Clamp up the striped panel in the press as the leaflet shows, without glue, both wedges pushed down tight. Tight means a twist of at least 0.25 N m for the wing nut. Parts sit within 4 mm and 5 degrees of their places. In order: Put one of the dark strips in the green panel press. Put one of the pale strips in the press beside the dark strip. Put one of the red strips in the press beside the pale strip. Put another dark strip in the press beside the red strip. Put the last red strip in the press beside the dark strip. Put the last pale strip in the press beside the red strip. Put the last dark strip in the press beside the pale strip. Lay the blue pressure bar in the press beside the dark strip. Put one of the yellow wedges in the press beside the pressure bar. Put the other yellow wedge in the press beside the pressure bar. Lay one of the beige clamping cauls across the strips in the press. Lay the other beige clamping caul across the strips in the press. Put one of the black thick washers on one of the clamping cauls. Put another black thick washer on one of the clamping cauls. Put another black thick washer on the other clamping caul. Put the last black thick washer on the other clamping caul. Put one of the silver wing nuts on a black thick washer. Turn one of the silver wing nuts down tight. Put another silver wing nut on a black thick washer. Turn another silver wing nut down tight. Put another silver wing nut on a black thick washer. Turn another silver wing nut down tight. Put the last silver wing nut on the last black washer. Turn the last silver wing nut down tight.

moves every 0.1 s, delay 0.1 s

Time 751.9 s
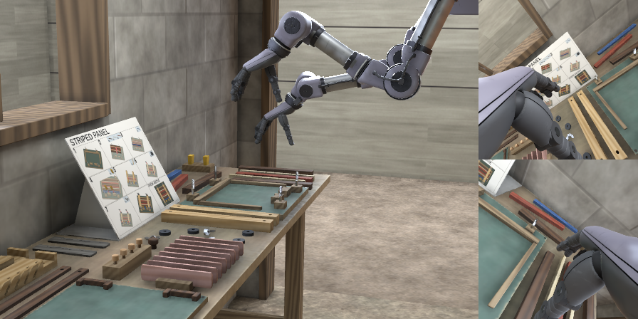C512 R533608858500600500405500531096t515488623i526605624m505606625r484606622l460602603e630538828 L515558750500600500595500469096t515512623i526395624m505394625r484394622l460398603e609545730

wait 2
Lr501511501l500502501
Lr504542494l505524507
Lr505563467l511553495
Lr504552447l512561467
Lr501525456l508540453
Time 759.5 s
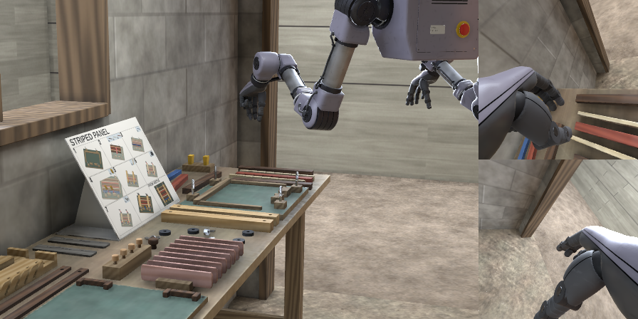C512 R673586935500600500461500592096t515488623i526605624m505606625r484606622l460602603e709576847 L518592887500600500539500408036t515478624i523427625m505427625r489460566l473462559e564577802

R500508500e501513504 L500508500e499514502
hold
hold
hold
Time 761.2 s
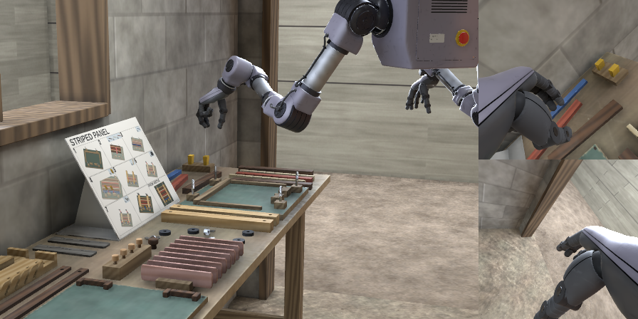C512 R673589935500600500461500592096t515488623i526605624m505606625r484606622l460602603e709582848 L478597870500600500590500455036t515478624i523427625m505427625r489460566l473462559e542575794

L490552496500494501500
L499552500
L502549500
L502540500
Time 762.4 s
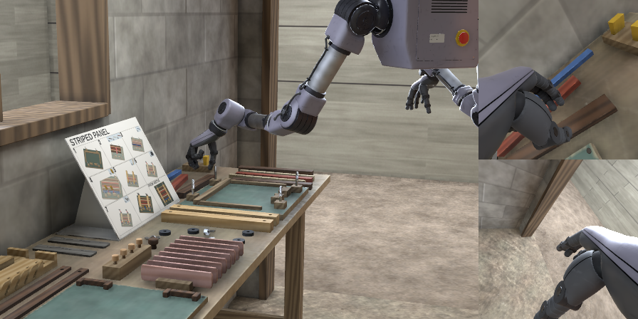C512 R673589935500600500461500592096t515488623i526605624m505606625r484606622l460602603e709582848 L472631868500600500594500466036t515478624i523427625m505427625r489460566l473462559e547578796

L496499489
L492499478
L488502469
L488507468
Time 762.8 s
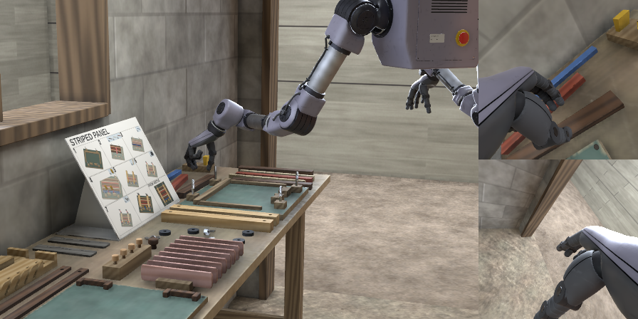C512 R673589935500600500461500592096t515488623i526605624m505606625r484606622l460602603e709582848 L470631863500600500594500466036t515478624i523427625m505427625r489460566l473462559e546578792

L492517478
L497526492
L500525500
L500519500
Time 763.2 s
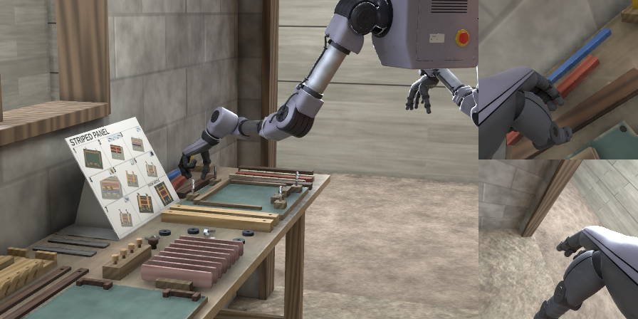C512 R673589935500600500461500592096t515488623i526605624m505606625r484606622l460602603e709582848 L467638854500600500594500466036t515478624i523427625m505427625r489460566l473462559e544578785

L500511499
hold
hold
hold
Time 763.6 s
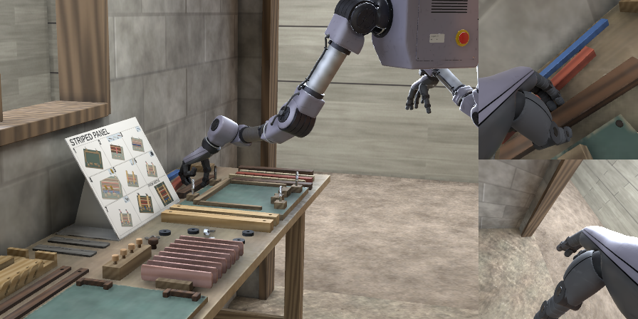C512 R673589935500600500461500592096t515488623i526605624m505606625r484606622l460602603e709582848 L467643854500600500594500466036t515478624i523427625m505427625r489460566l473462559e545578787

L500501500t500499500i500502500m500501500
Lt500495500i499505500m500504500
hold
Li499505500m500504500
Lt500502500i500501500m500504500
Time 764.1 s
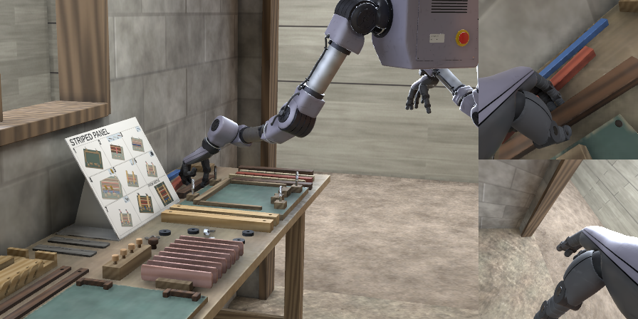C512 R673589935500600500461500592096t515488623i526605624m505606625r484606622l460602603e709582848 L467644854500600500594500466030t515476624i522431626m505430625r489460566l473462559e545578787

Lt500499500i500502500m500501500
Lt501485497i499508498m500505498r500500498l500500499
Lt503471491i499514496m500510496r500500497l500500497
L500497500t504463485i499518493m500515493
L500486500t504465486i499519494r500500497
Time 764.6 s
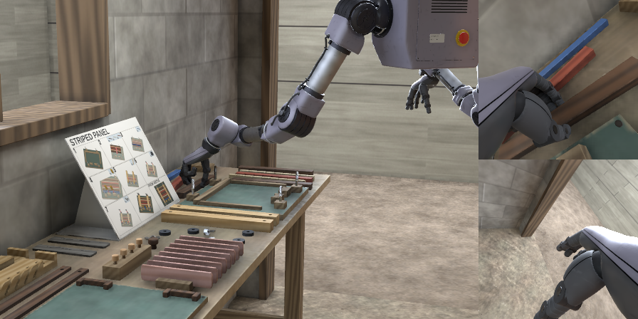C512 R673589935500600500461500592096t515488623i526605624m505606625r484606622l460602603e709582848 L467644854500600500594500466026t514474624i522432626m505432625r489460564l473462558e545578787

L499472500t505465486i498520493m500517493r500500497l500500498
L499459500l500500498
L500453498r500500497l500500498
L509459488499500500500l500500498
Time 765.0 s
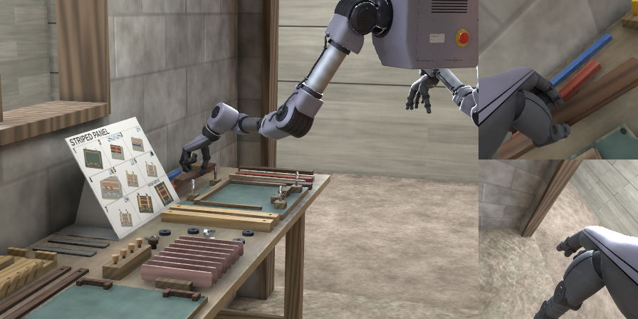C512 R673589935500600500461500592096t515488623i526605624m505606625r484606622l460602603e709582848 L467630854500600500594500466026t514473624i522433625m505432625r489460561l473462555e543578783

L518470476499499500500
L527483464499499500500r500499497l500499498
L531492458498499500500
L533499456
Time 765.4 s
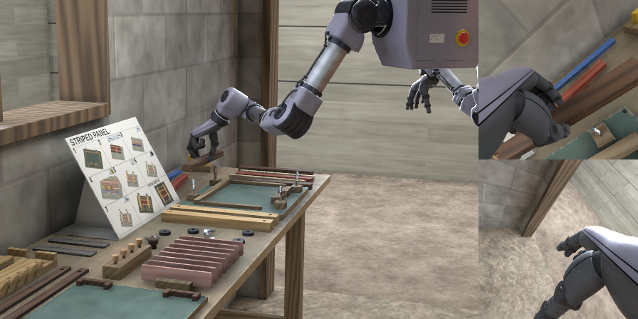C512 R673589935500600500461500592096t515488623i526605624m505606625r484606622l460602603e709582848 L476619842499600499594501467026t514473624i522433625m505432625r488459558l473462553e541575766

L532501457499499499500r500499499l500499499
L532503456498498499500
L530506460
L521517473499499500500r500499499l500499499
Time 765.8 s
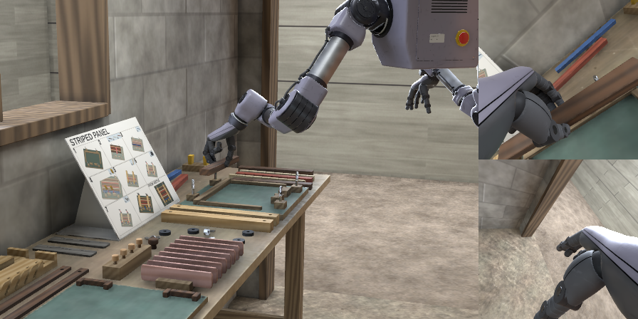C512 R673589935500600500461500592096t515488623i526605624m505606625r484606622l460602603e709582848 L490619823499600496595500469026t514473624i522433625m505432625r488458556l472461552e542567742

L510528486
L505530495
L502524498
L500513500
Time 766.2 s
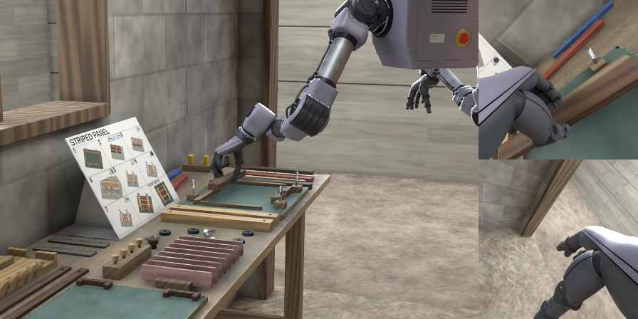C512 R673589935500600500462500592096t515488623i526605624m505606625r484606622l460602603e709582848 L494630817499600496595500470026t514473624i522433625m505432625r488457556l472460551e550568736

hold
hold
hold
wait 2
L499505499500500499500
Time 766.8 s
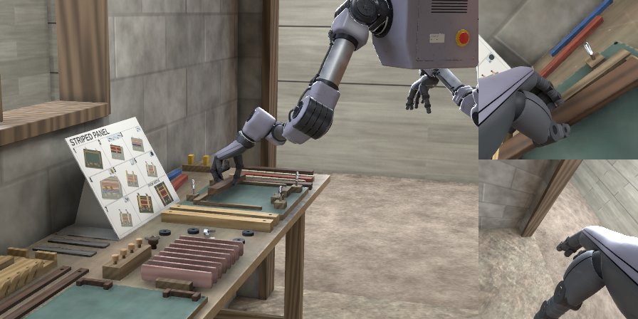C512 R673589935500600500461500592096t515488623i526605624m505606625r484606622l460602603e709582848 L494632817499600496595500470026t514473624i522433625m505432625r488457555l472460551e552570737

L499510499
L500510501t506465485
L501508502500499499500
L501505503501499499500
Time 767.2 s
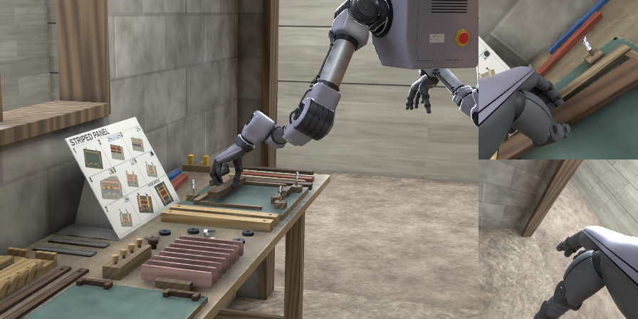C512 R673589935500600500461500592096t515488623i526605624m505606625r484606622l460602603e709582848 L494636817500600496595499470026t514473624i522433625m505432625r488457555l472460551e553572739

L500503503
L500504501502500499500
L500505499504500499500
hold
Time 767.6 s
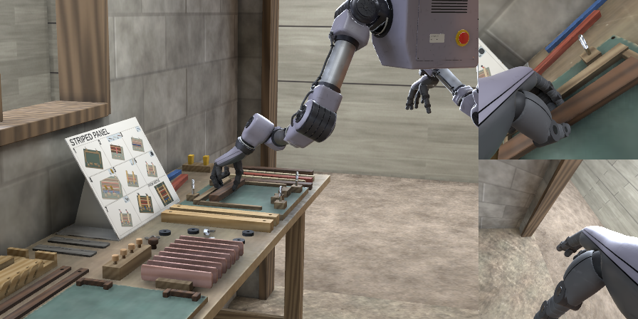C512 R673589935500600500461500592096t515488623i526605624m505606625r484606622l460602603e709582848 L494638818501600498596498470026t515473624i522433625m505432625r488457555l472460551e554573740

hold
hold
hold
L501500500t504473490i499515495m500513495
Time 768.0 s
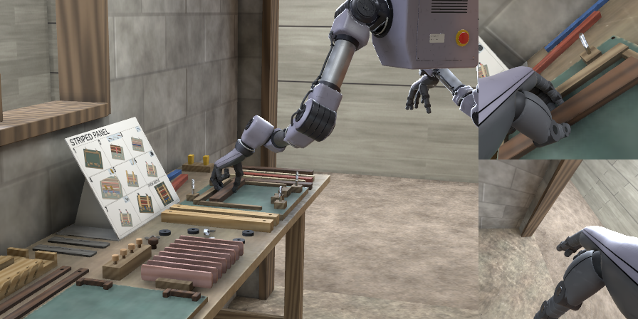C512 R673589935500600500461500592096t515488623i526605624m505606625r484606622l460602603e709582848 L494639818501600500596499470026t515473624i522433625m505432625r488457555l472460551e554572739

L501500500500500501500t501491498i500505499m500505499
L501498499502500508500t500501500i500499500m500499500
L502497498505501515500
L504497497506501519500i500499500m500499500
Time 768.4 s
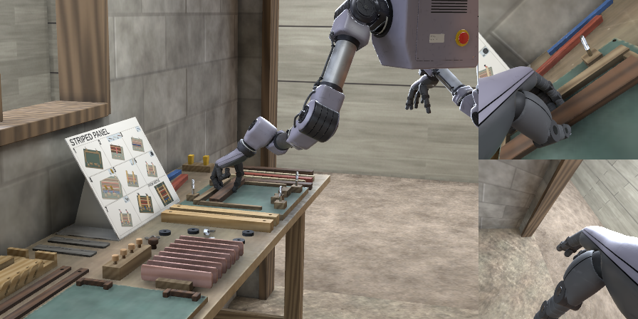C512 R673589935500600500461500592096t515488623i526605624m505606625r484606622l460602603e709582848 L494638818493600502595507470029t515475624i522431626m505431625r488457555l472460551e556573738

L504498498505501518500t500500499i500499500m500499500
L497499501503500511500t500502500i500497500m500497500
L489500504t500507500i501494500m500493500r500501503l500501502
L484499505i500495500m500495500r500501505l500501504
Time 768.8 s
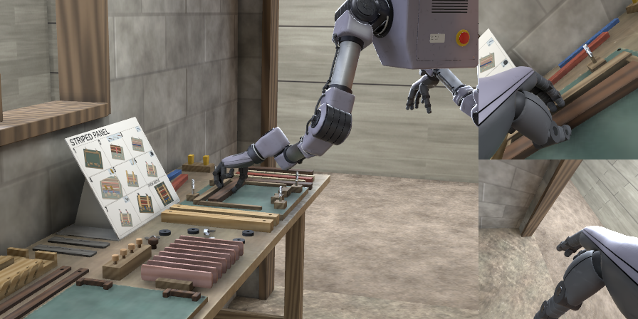C512 R673589935500600500462500592096t515488623i526605624m505606625r484606622l460602603e709582848 L494637818473596508591528471032t515477624i523429626m505429625r488457556l472460551e564574736

L486500504i500498500r500501506l500501504
L490501503m500501500r500501505l500501505
L492500503m500501500r500501505l500501504
Lr500501504l500501504
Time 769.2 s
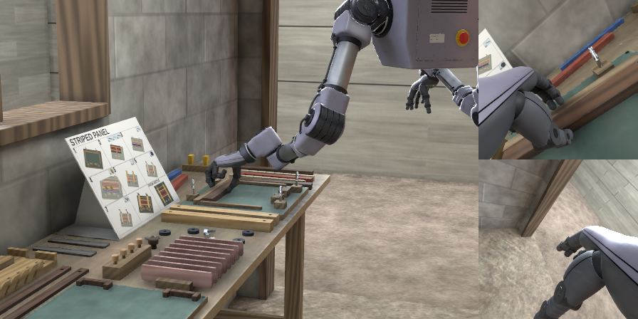C512 R673589935500600500461500592096t515488623i526605624m505606625r484606622l460602603e709582848 L488637820473596508592528471042t515482624i523426626m505425625r489459562l473461556e560575739

Lt501499501r500501503
L503497499
L507494498t501497500
L506495498
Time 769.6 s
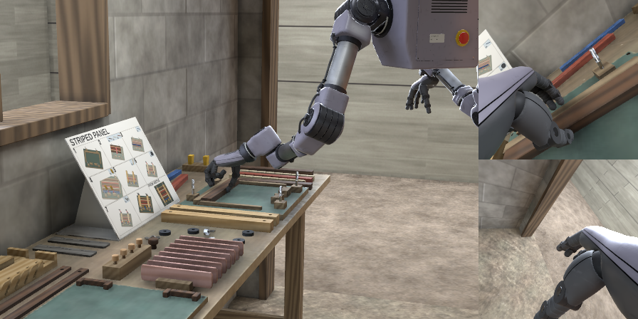C512 R673589935500600500461500592096t515488623i526605624m505606625r484606622l460602603e709582848 L488636820473596508591528471041t515482625i523426626m505426625r489460566l473462559e560574739

hold
hold
hold
L503490505500504500500t499497500i500504500m500503500
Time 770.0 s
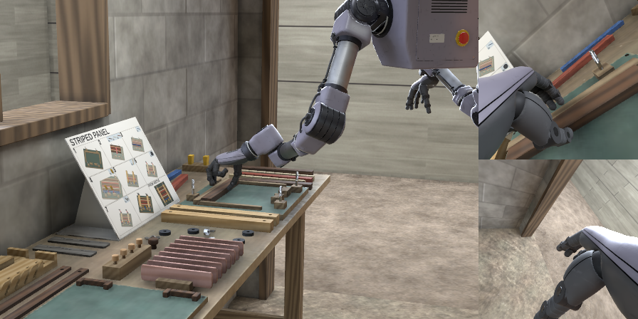C512 R673589935500600500461500592096t515488623i526605624m505606625r484606622l460602603e709582848 L489635819473596508591528471039t516480624i523426626m505426625r489460566l473462559e560574738

L508482513500508500500t499493500i499508500m500507500
L515486526498516498500t500490500m500510500
L523493538497523496500t500496500i499506500m500505500
L528496546497527496500t500496500i500505500m500505500
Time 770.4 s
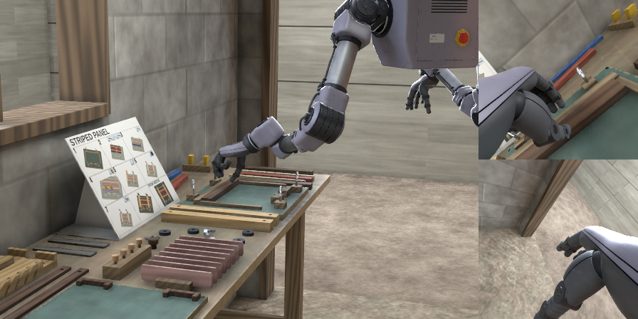C512 R673589935500600500462500592096t515488623i526605624m505606625r484606622l460602603e709582848 L494630828477597511585525454025t515473624i522433626m505434625r489460566l473462559e560574737

L529497547497528496500t500500499i500502500m500501500
L528497547497529496500t501490498i500505499m500505499r500500499l500500499
L529497548496530496500t500499500i500501500m500501500r500500501l500501500
L529498549496529496500i500502500r500500501
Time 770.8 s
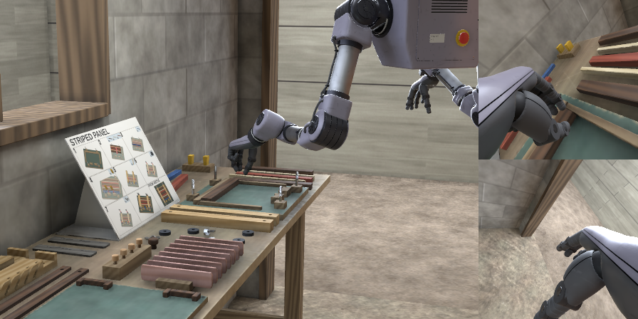C512 R673589935500600500462500592096t515488623i526605624m505606625r484606622l460602603e709582848 L507629848487598513560518422016t515468623i522438625m505437625r489460565l473462559e564580748

L530499550496529497500t501491497i500506498m500506498r500500499l500500499
L529501549495529498500t500500501i500499500m500500501r500500499l500500501
L529503548495529498500t500501501m500499501r500500499
L529503547495529498500r500500501l500500501
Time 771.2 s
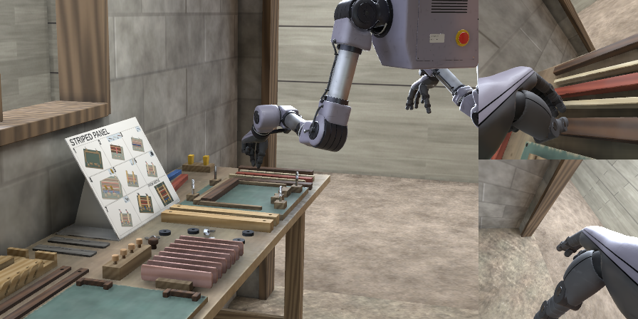C512 R673589935500600500462500592096t515488623i526605624m505606625r484606622l460602603e709582848 L520629869495599509521510403010t516465623i522440625m505440625r489460565l473463559e566586768

L529503547495528498500
L526503542495525499500
L523502537496522499500
L518501528497517499500
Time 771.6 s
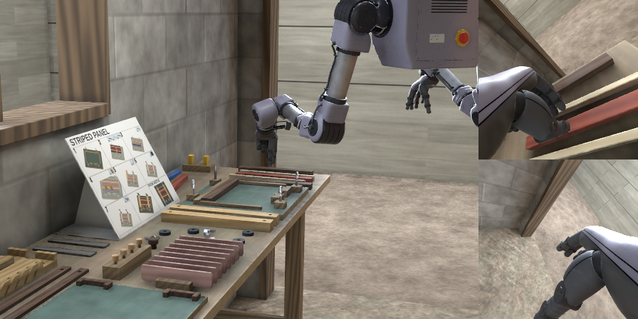C512 R673589935500600500462500592096t515488623i526605624m505606625r484606622l460602603e709582848 L533631888499600503481503402017t515469625i522437625m505437626r489460566l473463560e568586793

L513501520498512500500
L507501511499507500500
L503500504
L500500500
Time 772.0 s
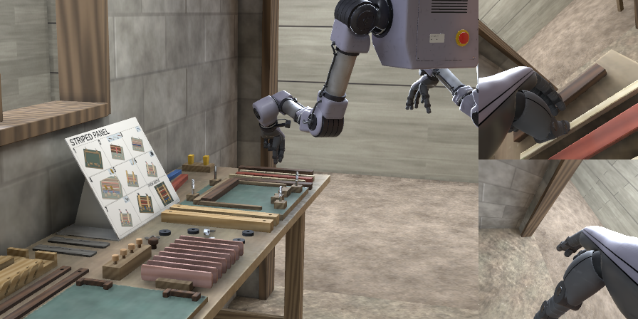C512 R673589935500600500462500592096t515488623i526605624m505606625r484606622l460602603e709582848 L538631896500600500466500406017t515469625i522437625m505437626r489460566l473463560e569583805

hold
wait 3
L499501499
hold
L500500500
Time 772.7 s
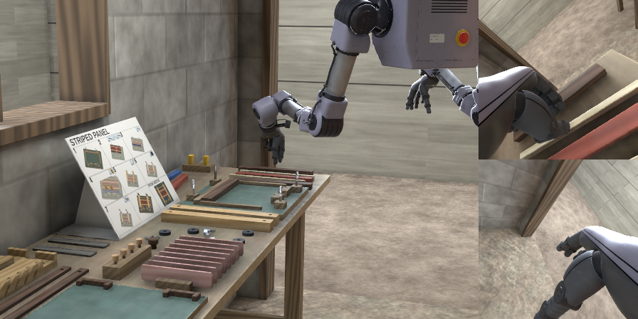C512 R673589935500600500461500592096t515488623i526605624m505606625r484606622l460602603e709582848 L537631895500600501466501406017t515469625i522437625m505437626r489460566l473463560e569583805

hold
hold
L500508500499500500500
L500517501
L500521501
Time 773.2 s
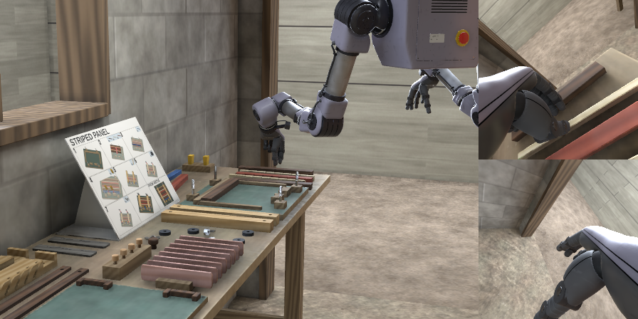C512 R673589935500600500461500592096t515488623i526605624m505606625r484606622l460602603e709582848 L537634895500600500466500406017t515469625i522437625m505437626r489460566l473463560e569583806

L500521500
L500518500
L501514500
L500506500
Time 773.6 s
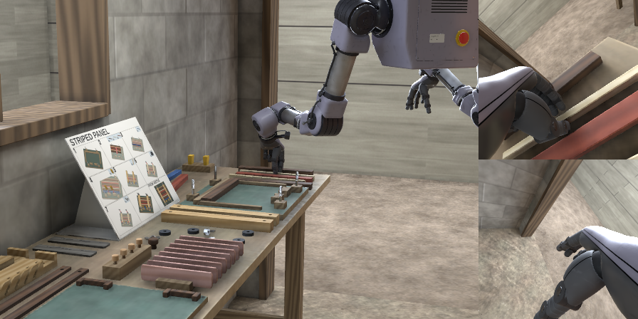C512 R673589935500600500461500592096t515488623i526605624m505606625r484606622l460602603e709582848 L537642896501600499466500406017t515469625i522437625m505437626r489460566l473463560e569582807

hold
hold
Lt500495500i500504500m500504500
Lt500494500i500505500m500506500
Lt500494500i499505500
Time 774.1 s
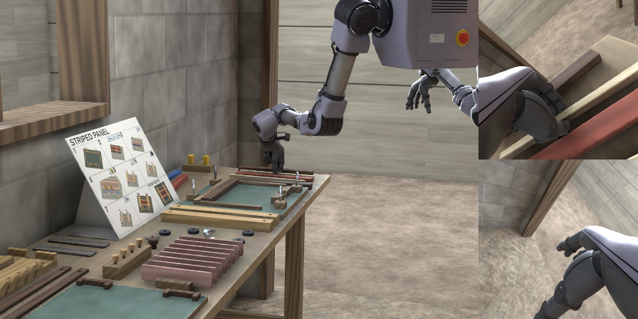C512 R673589935500600500461500592096t515488623i526605624m505606625r484606622l460602603e709582848 L537643896500600500466500406016t515468625i522438625m505438626r489460566l473463560e569582807

Li499506500m500506500
Lt500493498i500503499m500504498
Lt502479492i499509496m500510495r500500498l500500498
Lt504466484i499514493m500515491r500500497
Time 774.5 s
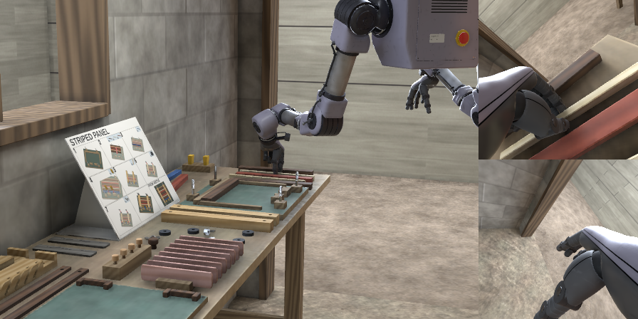C512 R673589935500600500461500592096t515488623i526605624m505606625r484606622l460602603e709582848 L537643896500600500466500406009t515466625i521443626m505443626r489460566l473463560e569582807

Lt505463481i499518492m500517490l500500497
L500492500m500518490r500500497
L500478500i498519492r500500497l500500498
L497468495500497501500l500500498
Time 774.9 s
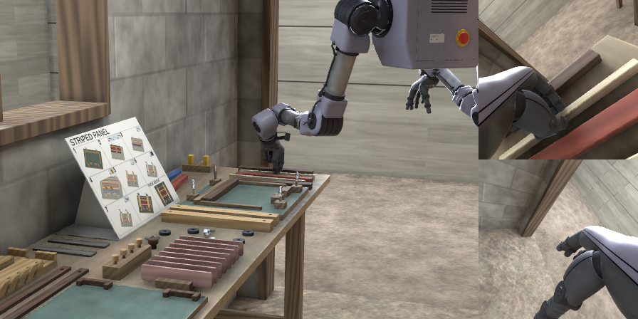C512 R673589935500600500461500592096t515488623i526605624m505606625r484606622l460602603e709582848 L537642896500600500466500406005t515463624i521442625m505443625r489460563l473463557e569582807

L492465484500491500500r500500497l500500498
L487474471500484500500
L481486459500477500500r500499497l500499498
L478495452499473500500
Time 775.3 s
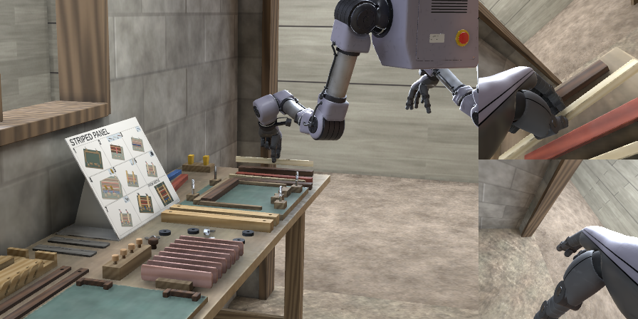C512 R673589935500600500461500592096t515488623i526605624m505606625r484606622l460602603e709582848 L534628889499600500479500402005t515463624i521442625m505443626r489460559l473463555e569585798

L477498450499472501500
L477498452500472501500r500499498l500499498
L477498452500472501500
L477499451499471501500
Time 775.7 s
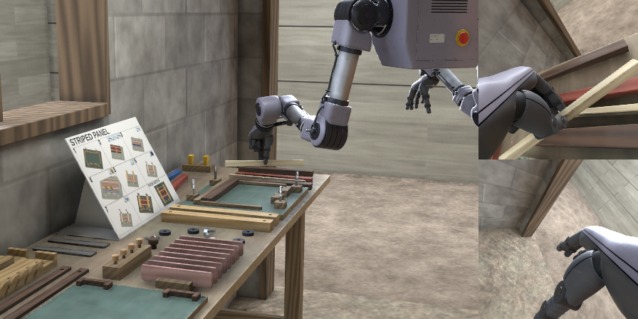C512 R673589935500600500461500592096t515488623i526605624m505606625r484606622l460602603e709582848 L524626868499600499520499402005t515463624i521442625m505443626r488459557l473461553e568587775

L477501451499472501500
L478502452500472501500r500499500l500499499
L477502451499472501500
L477503451499472501500
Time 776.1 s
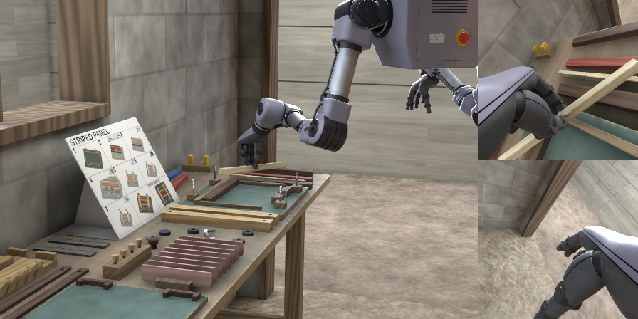C512 R673589935500600500461500592096t515488623i526605624m505606625r484606622l460602603e709582848 L514626847499600498559500419005t515463624i521442625m505443625r488458556l472461551e564582754

L476503452499471501500
L478503454499472501500
L480503459499476501500
L485507468499481500500
